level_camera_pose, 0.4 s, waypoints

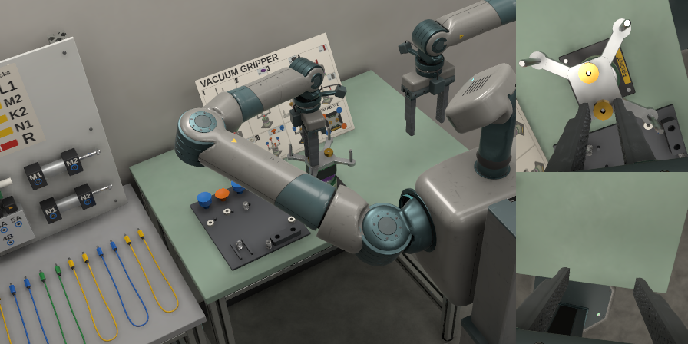R 312 1176 1439, 0 100 0, 89 0 45, 84. L 10 1218 1392, 0 100 0, 26 0 -96, 31. Base. Camera 1355, -7 67 74, 99 11 0
R578794610500600500589500545084 L503804598500600500526500404031 B500500500

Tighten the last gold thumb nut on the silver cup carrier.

L503804598501600500507500400000
